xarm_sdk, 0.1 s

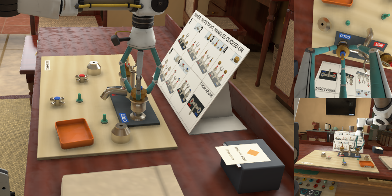R 647 -378 106, 0 0 -100, 37 93 0, 48, tips 0 -31 199, 27 15 200, -25 15 200. Base. Camera 298 -1375 626, 31 83 -45, 94 -33 6
arm.set_servo_cartesian([647.1, -378.4, 105.8, 180.0, -0.1, 158.5])
arm.set_gripper_position(233)
arm.move_thumb(0.0, -30.8, 199.0)
arm.move_index(26.7, 15.4, 199.8)
arm.move_middle(-25.1, 15.4, 200.1)
base.move(0.0, 0.0, 0.0)

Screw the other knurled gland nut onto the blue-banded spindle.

arm.set_servo_cartesian([646.9, -379.1, 105.7, 179.9, -0.2, 191.0])
arm.set_gripper_position(248)
arm.move_thumb(0.0, -31.4, 198.9)
arm.move_index(28.2, 16.4, 199.8)
arm.move_middle(-28.1, 17.4, 200.1)
base.move(-0.2, -0.1, 0.0)
